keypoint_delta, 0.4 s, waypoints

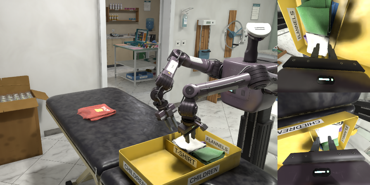R 199 600 1243, 46 88 -9, 79 -36 50, 28. L 269 606 1127, 18 92 36, -79 35 -50, 28. Base. Camera 1576, 0 31 95, 100 -2 0

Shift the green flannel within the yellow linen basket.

R534447527449502466454527469 L544441519446501467451526470 B500500500
